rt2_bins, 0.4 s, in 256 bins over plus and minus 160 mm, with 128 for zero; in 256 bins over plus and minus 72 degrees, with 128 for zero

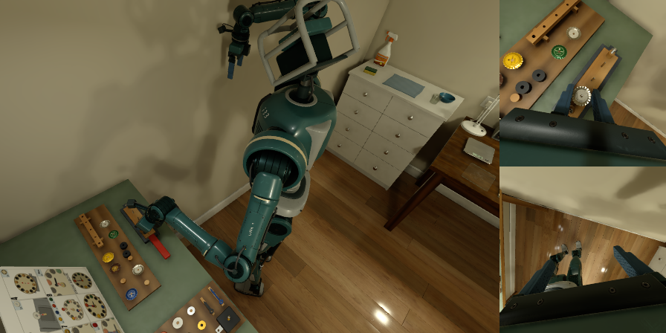R 328 -267 1274, 8 -2 -100, 0 -100 2, 110. L 466 336 902, 56 -4 -83, -7 -100 0, 34. Base. Camera 31 741 1810, 11 -67 -73, -95 -28 11

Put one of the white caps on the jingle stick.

0 128 128 128 128 128 128 0 128 128 120 128 128 128 186 128 128 128
